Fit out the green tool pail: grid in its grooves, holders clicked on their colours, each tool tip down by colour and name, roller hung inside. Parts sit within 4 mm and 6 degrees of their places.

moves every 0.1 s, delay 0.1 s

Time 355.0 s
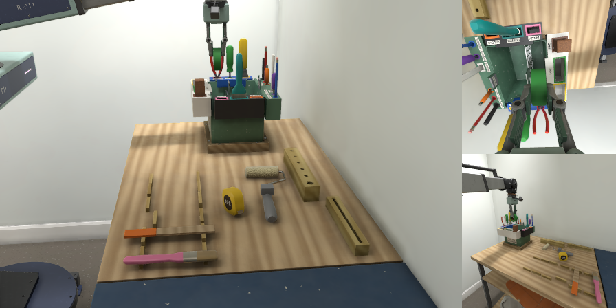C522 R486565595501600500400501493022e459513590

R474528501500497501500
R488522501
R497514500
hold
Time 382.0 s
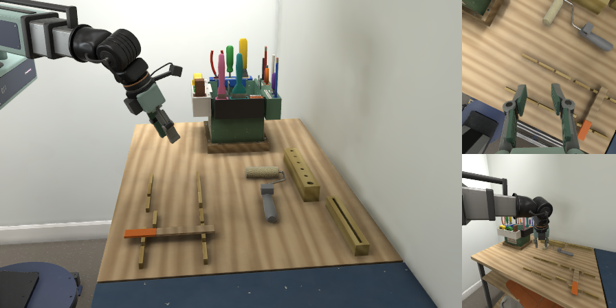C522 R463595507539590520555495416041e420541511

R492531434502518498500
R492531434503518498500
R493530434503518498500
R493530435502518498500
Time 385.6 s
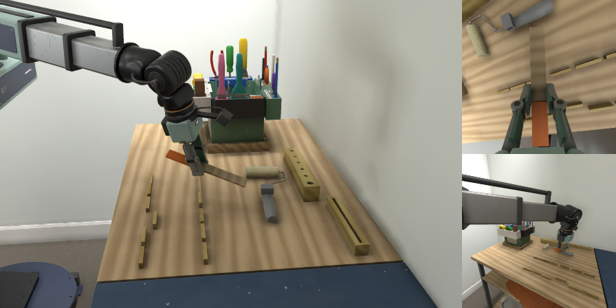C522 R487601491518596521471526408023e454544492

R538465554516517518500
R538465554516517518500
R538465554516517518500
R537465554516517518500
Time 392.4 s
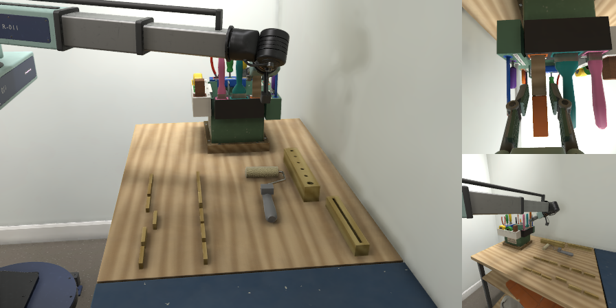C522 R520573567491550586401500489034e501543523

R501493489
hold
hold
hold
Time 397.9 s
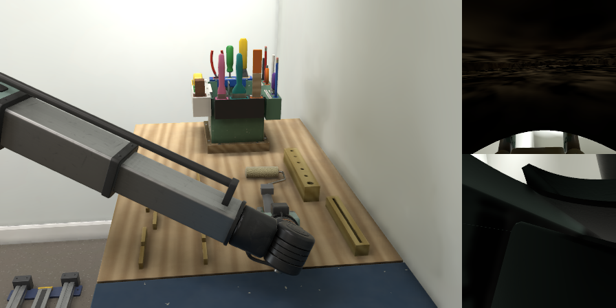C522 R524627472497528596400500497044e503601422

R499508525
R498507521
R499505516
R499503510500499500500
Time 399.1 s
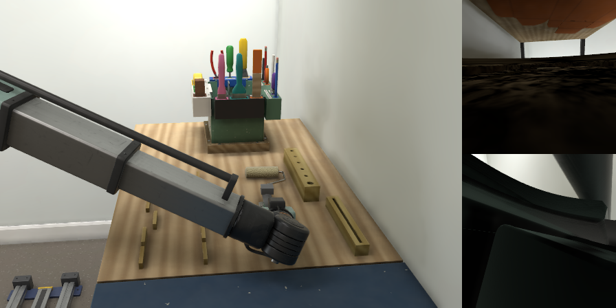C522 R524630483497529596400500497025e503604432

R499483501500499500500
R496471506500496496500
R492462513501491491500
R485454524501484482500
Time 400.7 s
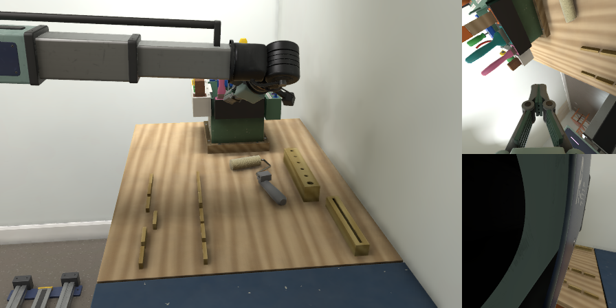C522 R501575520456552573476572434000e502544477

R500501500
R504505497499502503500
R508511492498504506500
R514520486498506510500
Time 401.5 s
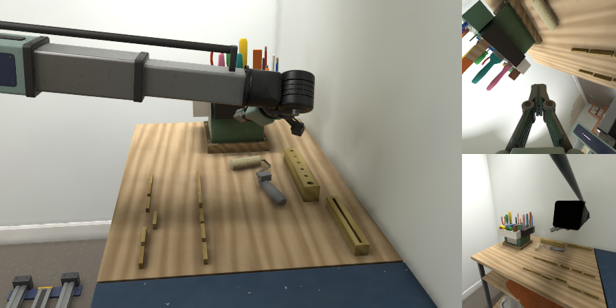C522 R510588511455545577450559437000e511559466

R534550465494517527500
R534550465494517527500
R535550465494516526540
R534549466495516526540
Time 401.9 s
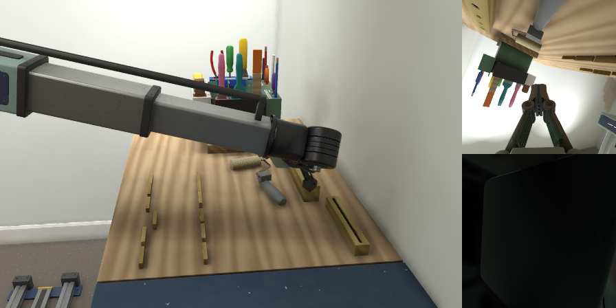C522 R521603500458537583425537445000e519574456

R533547466495516525540
R529542471495514522540
R524535477495511518529
R514525489497508512500
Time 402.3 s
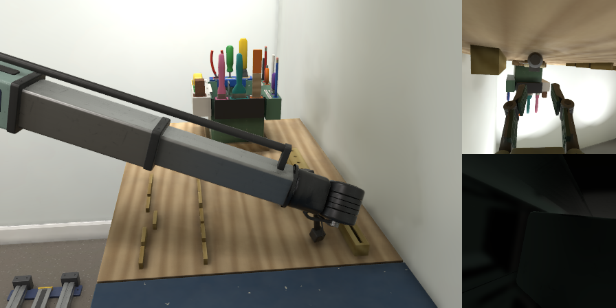C522 R532620488464530588409509459045e529594442

R505515500498505507500
R499507505
R499503504
hold
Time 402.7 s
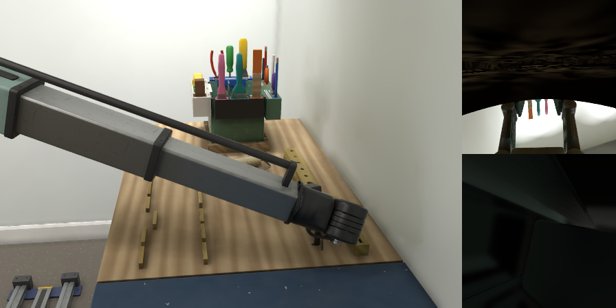C522 R535625487466529590406500465045e530601439

R500500500
hold
R499500501
R498501505
R496503510
R494506516
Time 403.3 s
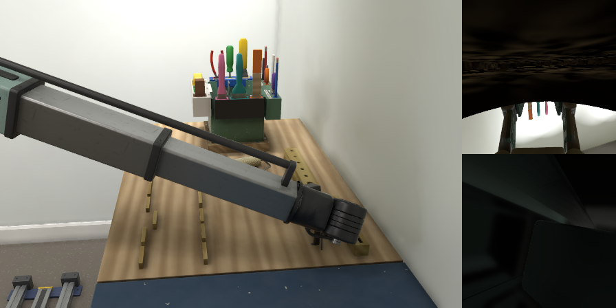C522 R534625488466529590406500465045e530601440

R492508521
R491508524500499499500
R490508524
R492507520
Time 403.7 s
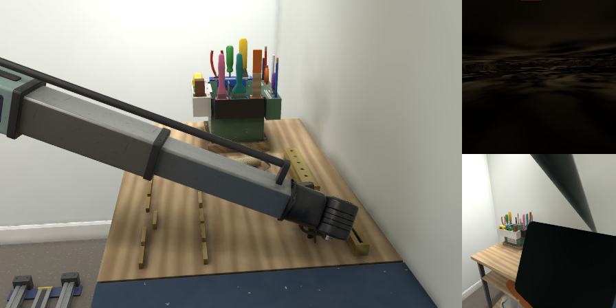C522 R531628496466529589407500464044e527603448

R494505515
R497503509
R498501504500500500460
R499501501500500500460
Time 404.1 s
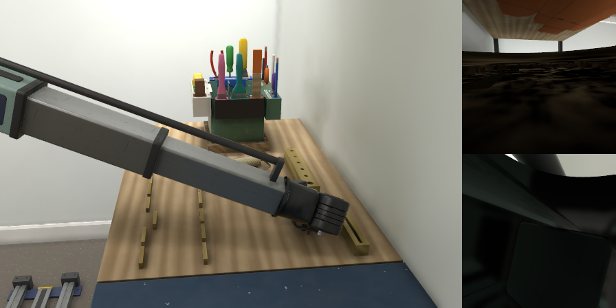C522 R529630501466529589407501464045e526605452

R500500500500500500460
R500500500500500500471
R500499500
R500492500
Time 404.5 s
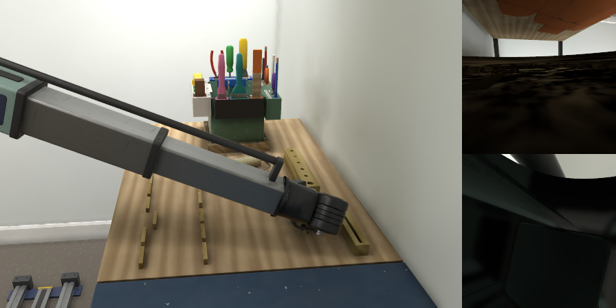C522 R529630501466529589407501464025e525605452

R500483500
R496472503501497496500
R492463507503493490500
R485456515505487482500
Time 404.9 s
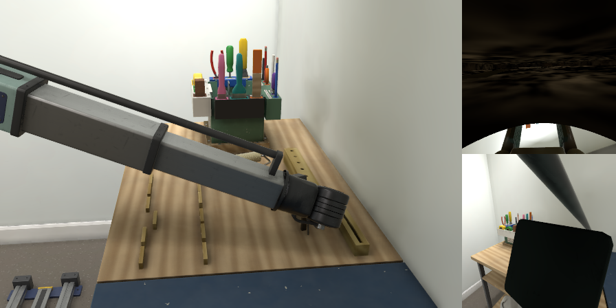C522 R529625501465530589407502463025e525600452

R478452521508482474500
R473449525509478469500
R471447527510476467500
R471446526509475466500
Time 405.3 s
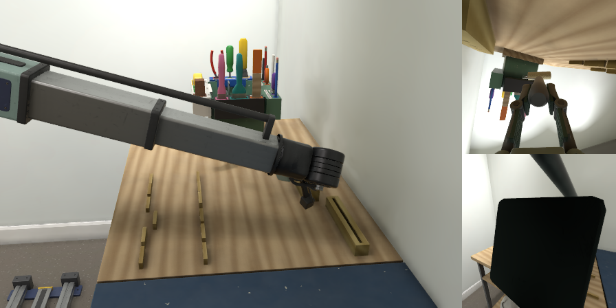C522 R521606509456536582424535444025e521577464

R472446527510475466500
R472446527510476466500
R472446527510476466500
R472446527510476466500
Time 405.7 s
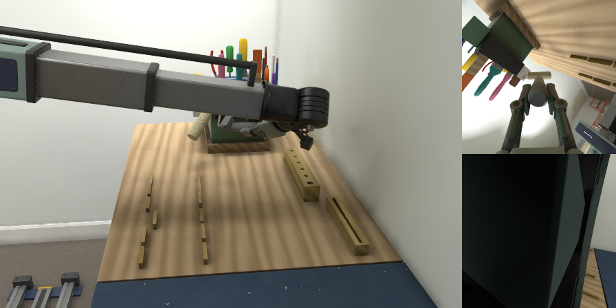C522 R512589517450546573460563433025e516560474

R472446527510475466500
R472447527510475466500
R473447527510475466500
R473446527510476466500
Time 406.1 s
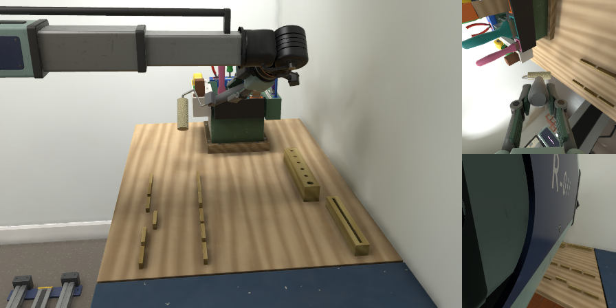C522 R501568528452561563518577438025e501530490

R473446528510476466500
R473446528510476466500
R473447528510475466500
R474447528510475466500
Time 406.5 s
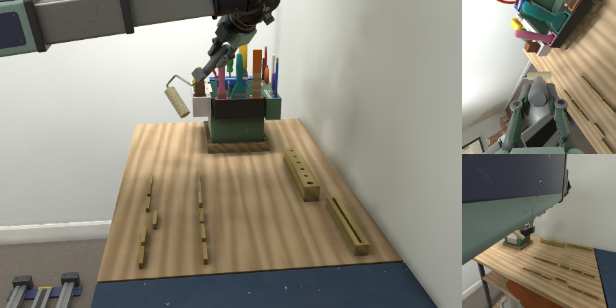C522 R491549538463573558565565460025e486508501

R475448528509474466500
R478451530509473468500
R483456532508471470500
R489463535506468473500
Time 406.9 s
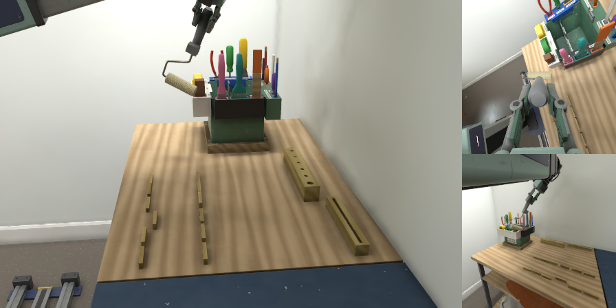C522 R483532547476579556592537487025e474494508

R495470537504465475500
R502477539502463477500
R509484540500462480500
R515492540497461483500
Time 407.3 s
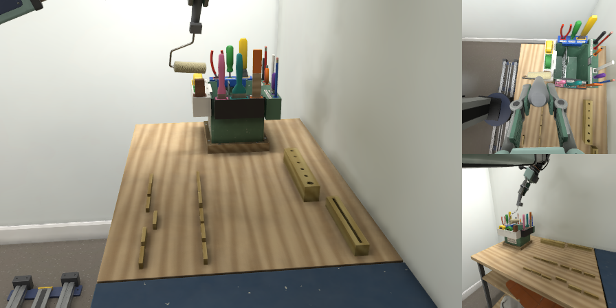C522 R481520562479584550594503534025e472480527

R520498541494460485500
R522502542493460486500
R524504542492460486500
R525504542492460486500
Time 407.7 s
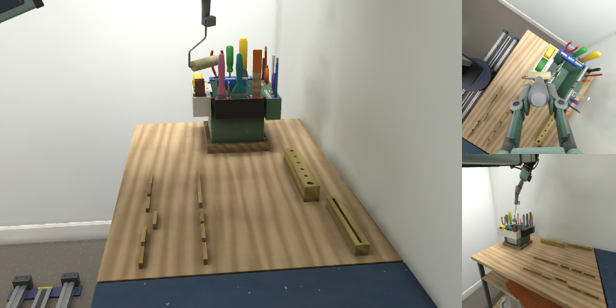C522 R488519577475592532566492575025e483475550

R525504541492460486500
R526504542492460487500
R526507541492461488500
R528518536493466491500
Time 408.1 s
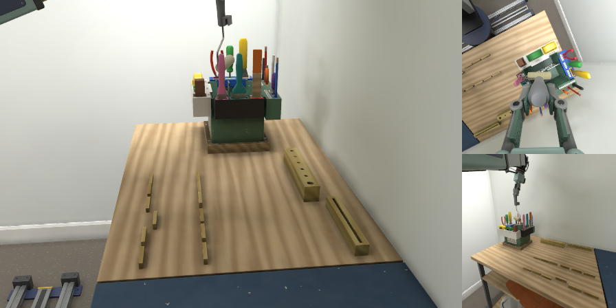C522 R496521590480597513526493596025e488473569

R529530528494473495500
R528542517496484501500
R526549509498492505500
R525554504499498508500
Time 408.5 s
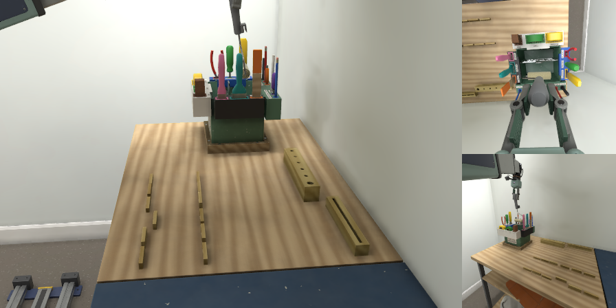C522 R506530601484599499491500600025e496480587

R526556503500500508500
R525553502500500508500
R522546502500500506500
R515535502499500504500
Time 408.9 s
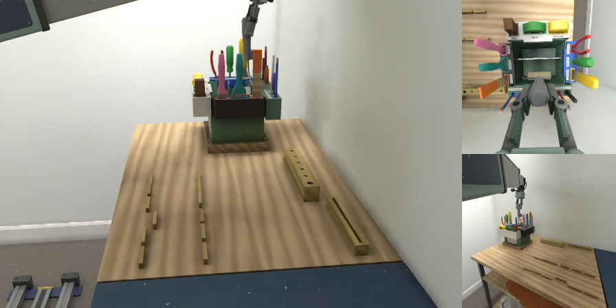C522 R517552602473596498489499599025e513503590

R508525501
R503514500500500501500
hold
hold
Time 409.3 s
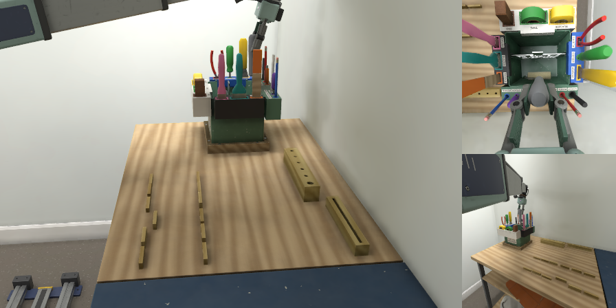C522 R520561603471596497489500599025e516509590

hold
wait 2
R502501500
R502503500
R502505500
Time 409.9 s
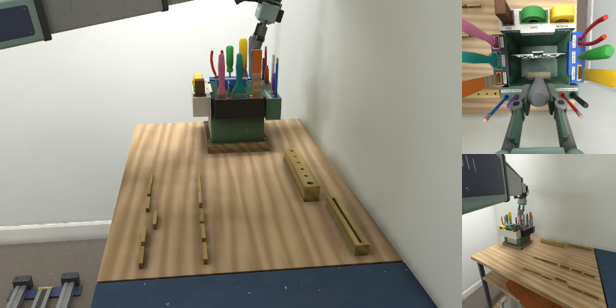C522 R520561603471596497489500599025e516510590

R501505500
R500506500
R500506500
R500507500
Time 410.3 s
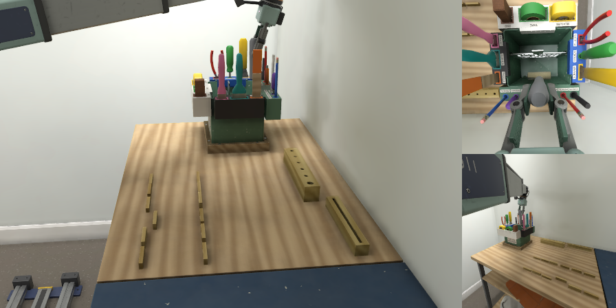C522 R520563603471596497489500599025e516512590

R500506500
R500506500
R499507500
R499507500
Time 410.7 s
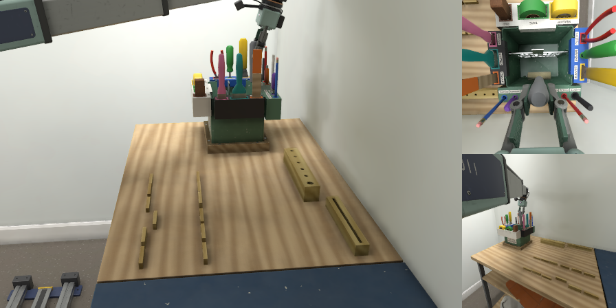C522 R520565603471596497489499599025e516513590

R499507500499500500500
R500506500
R500505500
hold
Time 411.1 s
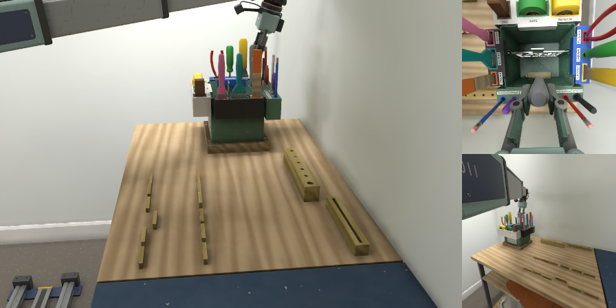C522 R520568603471596497489500599025e516516590

hold
R500502500500500500511
hold
hold
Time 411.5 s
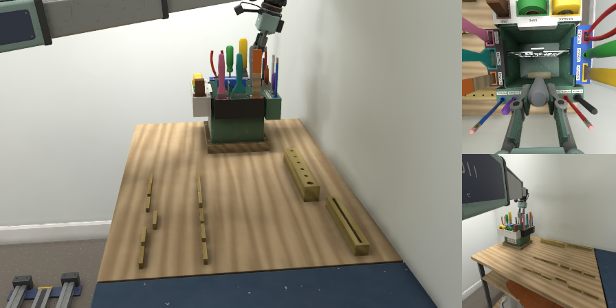C522 R520569603471596497489500599031e516516590

hold
R500497499
R502491500
R505483500
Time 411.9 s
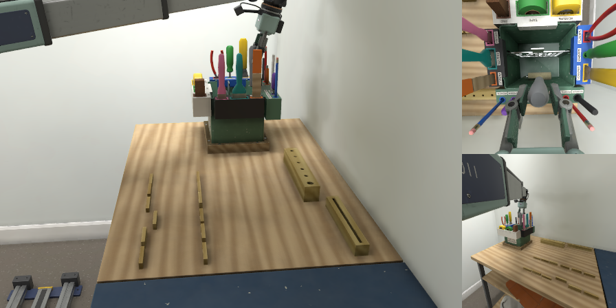C522 R520568603471596497489500599036e516515590

R509473501
R511465501
R510460501
R507459501
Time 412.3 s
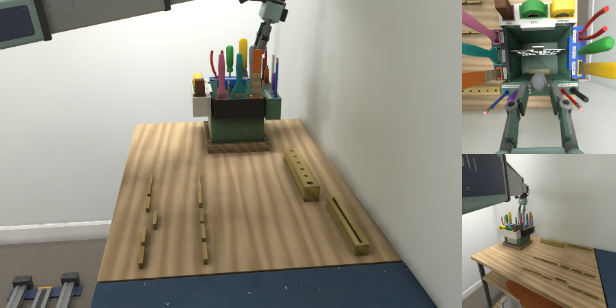C522 R524557603471596497489500599036e519505591

R504467500
R502475500
R500487500
hold
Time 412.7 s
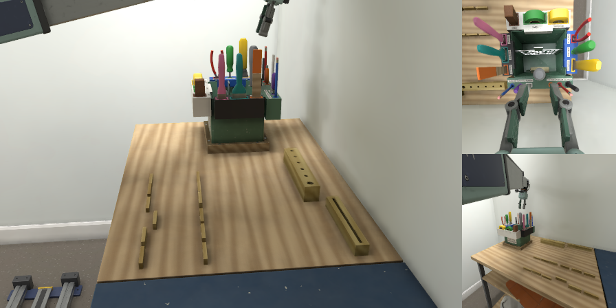C522 R525547603471596497489500599036e521496591

hold
hold
hold
hold
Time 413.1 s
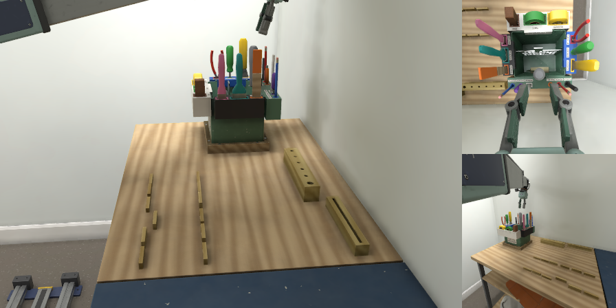C522 R525546603471596497489500599036e521496591

hold
hold
hold
hold
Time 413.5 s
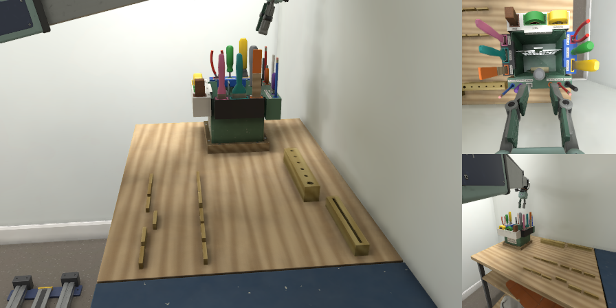C522 R525547603471596497489500599036e521496591

done
